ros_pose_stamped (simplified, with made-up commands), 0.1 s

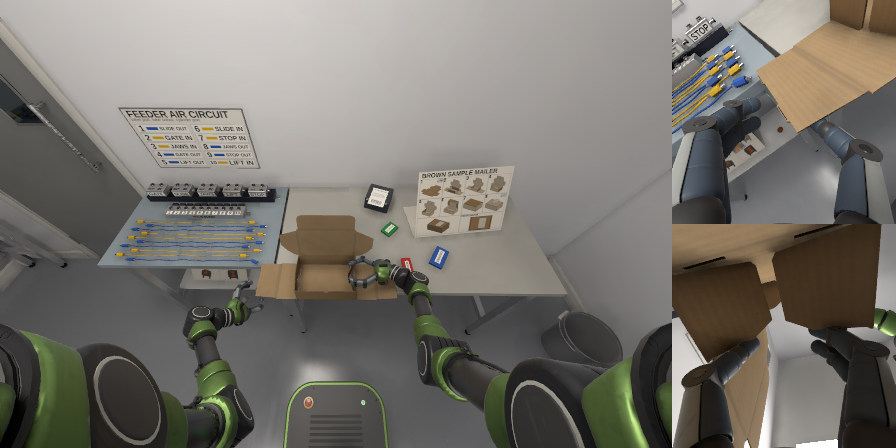R 537 -62 884, -1 99 -10, -99 0 13, 55, tips 0 -36 145, 12 35 146, -12 38 147. L 488 318 816, 85 -25 -46, -47 -76 -46, 50, tips 0 34 146, 12 -33 147, -12 -33 147. Base. Head 0 52. Camera 105 1 1736, 61 0 -79, 0 -100 0
right_pose: {position: {x: 0.5370, y: -0.0622, z: 0.8843}, orientation: {x: -0.490, y: 0.556, z: 0.507, w: 0.439}}
right_gripper: {position: 0.0552}
right_thumb: {thumb_x: 0.0000, thumb_y: -0.0361, thumb_z: 0.1448}
right_index: {index_x: 0.0115, index_y: 0.0346, index_z: 0.1460}
right_middle: {middle_x: -0.0115, middle_y: 0.0377, middle_z: 0.1465}
left_pose: {position: {x: 0.4883, y: 0.3181, z: 0.8156}, orientation: {x: -0.783, y: 0.343, z: -0.514, w: 0.068}}
left_gripper: {position: 0.0503}
left_thumb: {thumb_x: 0.0000, thumb_y: 0.0341, thumb_z: 0.1456}
left_index: {index_x: 0.0115, index_y: -0.0334, index_z: 0.1469}
left_middle: {middle_x: -0.0115, middle_y: -0.0332, middle_z: 0.1465}
base: {forward: 0.0000, left: 0.0000, turn_left: 0.000}
head: {pan: -0.001, tilt: 0.909}

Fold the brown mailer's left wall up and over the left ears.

right_pose: {position: {x: 0.5310, y: -0.0607, z: 0.8734}, orientation: {x: -0.491, y: 0.559, z: 0.509, w: 0.433}}
right_gripper: {position: 0.0597}
right_thumb: {thumb_x: 0.0000, thumb_y: -0.0379, thumb_z: 0.1456}
right_index: {index_x: 0.0115, index_y: 0.0382, index_z: 0.1461}
right_middle: {middle_x: -0.0115, middle_y: 0.0381, middle_z: 0.1466}
left_pose: {position: {x: 0.4961, y: 0.3127, z: 0.8459}, orientation: {x: -0.841, y: 0.257, z: -0.476, w: 0.016}}
left_gripper: {position: 0.0498}
left_thumb: {thumb_x: 0.0000, thumb_y: 0.0338, thumb_z: 0.1450}
left_index: {index_x: 0.0115, index_y: -0.0334, index_z: 0.1467}
left_middle: {middle_x: -0.0115, middle_y: -0.0335, middle_z: 0.1466}
head: {pan: -0.003, tilt: 0.910}
